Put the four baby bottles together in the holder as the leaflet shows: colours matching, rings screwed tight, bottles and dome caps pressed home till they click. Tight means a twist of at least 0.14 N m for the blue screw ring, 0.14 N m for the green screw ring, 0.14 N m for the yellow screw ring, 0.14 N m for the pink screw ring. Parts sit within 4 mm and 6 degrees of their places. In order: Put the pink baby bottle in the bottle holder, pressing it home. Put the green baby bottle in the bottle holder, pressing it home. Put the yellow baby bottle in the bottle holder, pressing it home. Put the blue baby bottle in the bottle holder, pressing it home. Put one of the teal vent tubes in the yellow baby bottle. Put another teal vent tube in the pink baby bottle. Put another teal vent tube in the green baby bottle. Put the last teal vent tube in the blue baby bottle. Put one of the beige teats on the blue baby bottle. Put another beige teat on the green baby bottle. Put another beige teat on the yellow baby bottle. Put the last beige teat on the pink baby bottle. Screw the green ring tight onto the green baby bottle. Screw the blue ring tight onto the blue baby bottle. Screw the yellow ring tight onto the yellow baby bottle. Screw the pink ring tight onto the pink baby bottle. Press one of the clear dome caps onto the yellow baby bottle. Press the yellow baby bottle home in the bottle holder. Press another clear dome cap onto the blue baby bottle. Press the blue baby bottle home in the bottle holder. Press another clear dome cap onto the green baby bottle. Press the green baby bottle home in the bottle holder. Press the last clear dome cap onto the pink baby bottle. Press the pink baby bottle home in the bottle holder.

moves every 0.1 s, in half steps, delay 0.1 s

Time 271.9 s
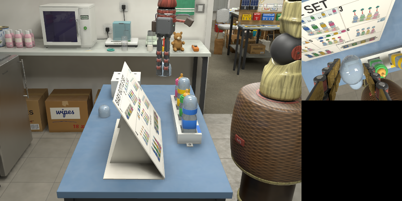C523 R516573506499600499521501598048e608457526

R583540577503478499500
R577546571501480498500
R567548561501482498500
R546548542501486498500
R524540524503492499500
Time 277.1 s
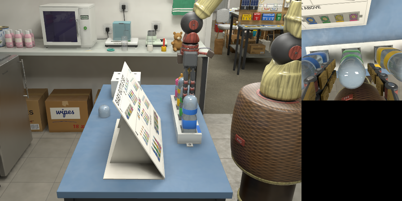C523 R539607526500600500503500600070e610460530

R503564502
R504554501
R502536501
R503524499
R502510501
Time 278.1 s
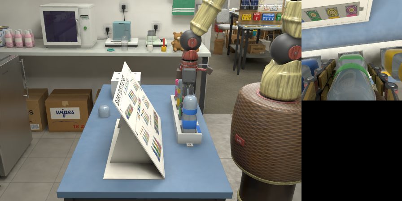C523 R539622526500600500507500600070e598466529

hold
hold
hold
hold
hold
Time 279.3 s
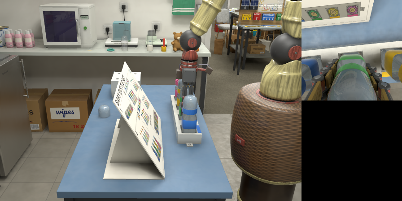C523 R539622526500600500504500600053e598467529

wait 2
R502500501
hold
R502502501
R502510501
R502516501
R502518501
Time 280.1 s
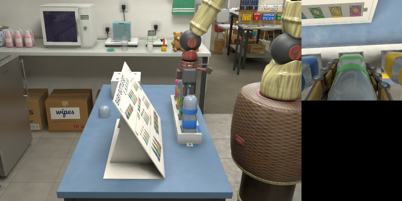C523 R539622526500600500500500600053e597467529

hold
hold
R502510501
R502504501
R502500501
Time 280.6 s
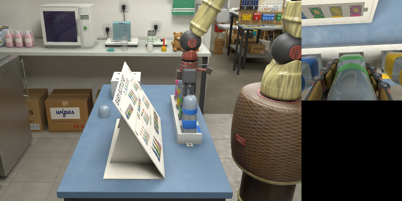C523 R539622526500600500500500600053e597467529

R502496501
R502494501
R502492501
hold
hold
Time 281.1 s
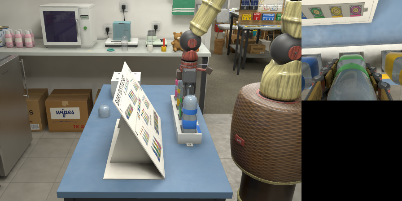C523 R539622526500600500500500600053e598467529

hold
hold
R502488501
hold
hold
R502490501500500500519
R502492501
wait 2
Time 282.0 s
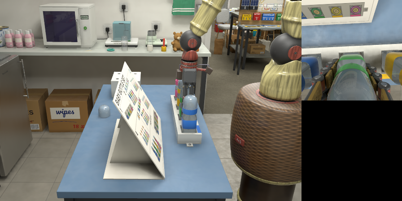C523 R539622526500600500500500600053e598467529

hold
hold
hold
hold
hold
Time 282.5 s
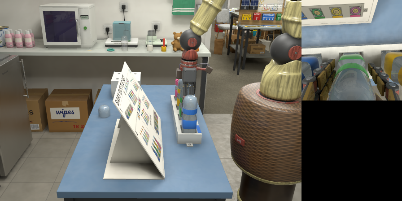C523 R538621526500600500500500600072e598466529

hold
hold
R502502501
hold
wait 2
R504494501
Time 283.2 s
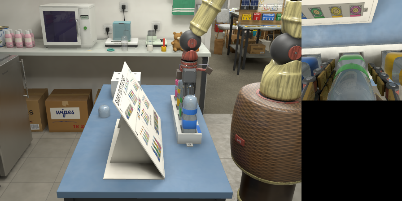C523 R539622526500600500500500600072e598467529

R504478501
R502454501
R500422500
R500400500500500500506
R502386501
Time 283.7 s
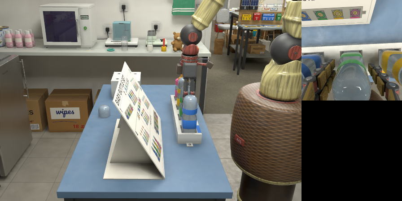C523 R539614526500600500500500600072e604463530

R499382502
R488386506
R474398513498498499500
R452432527
R433470544
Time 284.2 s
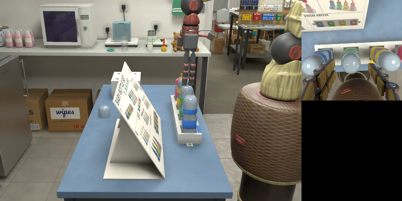C523 R537587527499600500499500600072e621456531

R424508564501498498500
R422528577
R428536586
R431534589502498501500
R433534590
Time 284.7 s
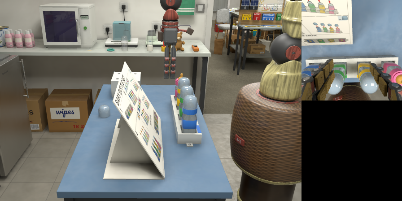C523 R518588542501600499498501600078e604459534

R431534589
R429536585
R425536580503498502500
R419538571
R412540560
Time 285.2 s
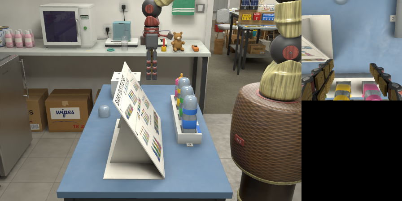C523 R500597564501600499497501600078e584468544

R403540538502498501500
R398540517
R396538489501498503500
R397534465502498504500
R405530444
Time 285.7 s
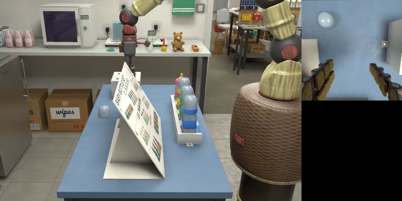C523 R476607572502600499496501600078e563484550

R410526433502498504500
R421528428
R430528432
R453528445499498502500
R470524462
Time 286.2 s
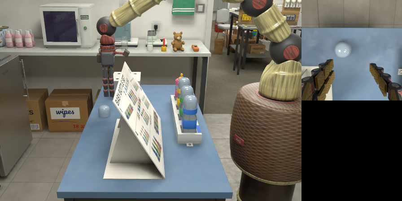C523 R454615557501600501495500600078e547498544

R488514482
hold
hold
hold
hold
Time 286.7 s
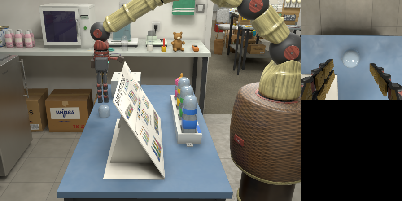C523 R450618552501600500494500600078e544503542

hold
R502496497
hold
R503496495
hold
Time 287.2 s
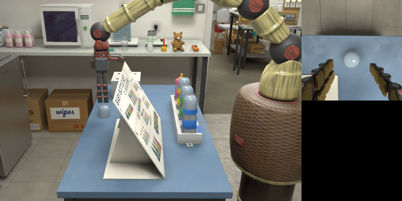C523 R450619552500600500494500600078e544503541

hold
hold
R500510500
R500526500
R500550500
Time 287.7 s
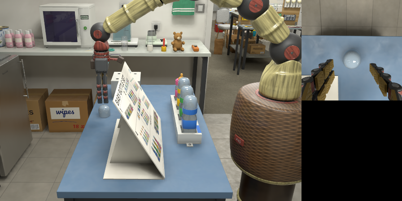C523 R449620552500600500494500600078e543503541

R500558500
R503558499
R503546499501500503462
R504532498
R504522498
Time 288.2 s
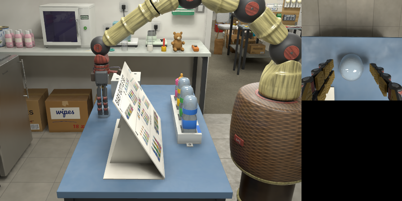C523 R449634552500600500494500600078e540511542

R504512498
hold
hold
R503494499
hold
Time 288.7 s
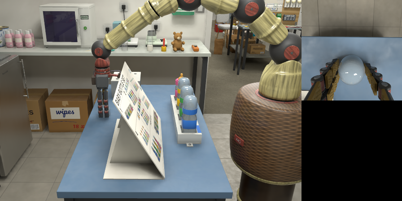C523 R449637552500600500494500600053e539512542

hold
hold
hold
hold
R503482499
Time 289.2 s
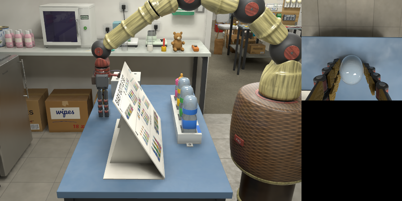C523 R449637552500600500494500600048e539512542

R506468502
R517454517
R535454534
R552448551
R565444560499502497500
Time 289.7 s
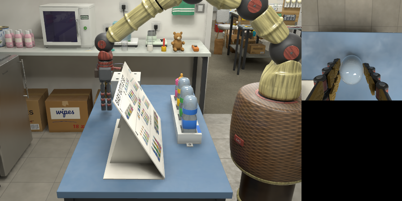C523 R453629556499600500494500600048e543506543

R575442564
R581444561501502498500
R585444557501502498500
R587442553
R592444547501502498500
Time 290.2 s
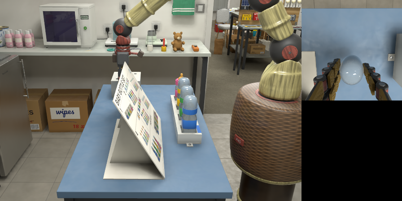C523 R472616572499600500495500600048e557490550

R594444541501502498500
R596444533
R597444528499502497500
R600446521
R603446516499502497500
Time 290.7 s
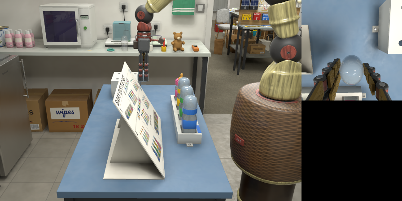C523 R495603581499600500497500600048e576475552

R605448507
R605448503501502498500
R607452494
R607458489499502497500
R603468484
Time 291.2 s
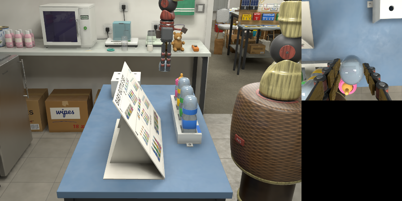C523 R521591582498600500498500600048e598463547

R593482482499502497500
R567500484
R542514488
R518512495
hold
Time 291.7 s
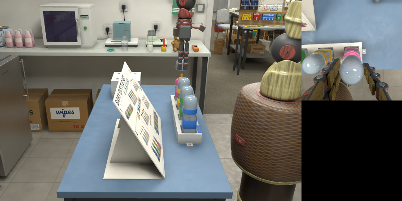C523 R538590578499600500499500600048e613458542

hold
hold
hold
hold
R504514498
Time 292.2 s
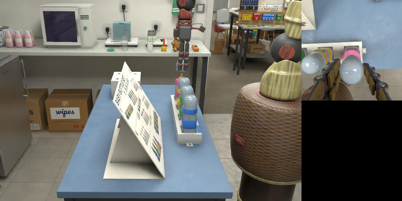C523 R538590579500600500499500600048e613458542

R504532498
R506546499
R503544499
R503536499
R503524499
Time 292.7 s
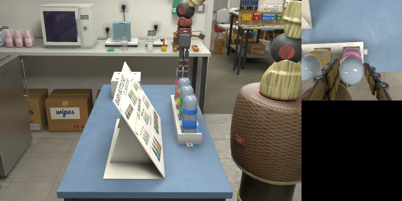C523 R539600578500600500499500600050e609460544

R503516499
R504514498
R504514498
R503514499
hold
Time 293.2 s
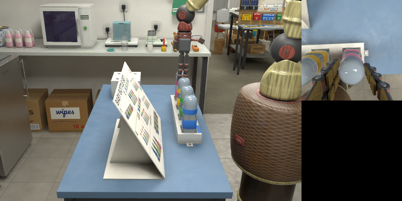C523 R538603579499600500499500600052e606462545

hold
R504508498
R504502498
R504498498
R504494498
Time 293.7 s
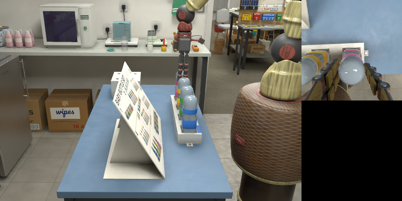C523 R538603579500600500500500600053e606462546

R504492498
R504490498
hold
hold
hold
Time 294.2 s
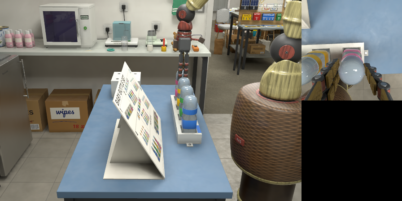C523 R538602578499600500499500600053e607462545

hold
R503500499501500498517
hold
R503500499
hold
